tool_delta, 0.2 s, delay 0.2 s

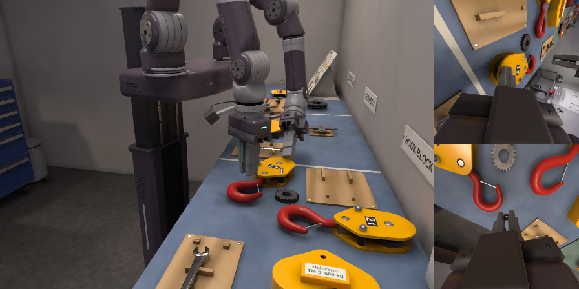R 67 297 658, 0 100 -1, 53 -1 -85, 12. L 204 349 872, -25 63 -73, -49 -74 -47, 0. Base. Camera 1301, -1 34 94, 100 2 0

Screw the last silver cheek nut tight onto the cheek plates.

R527491500500500465488 L498498502501500500501 B500500500
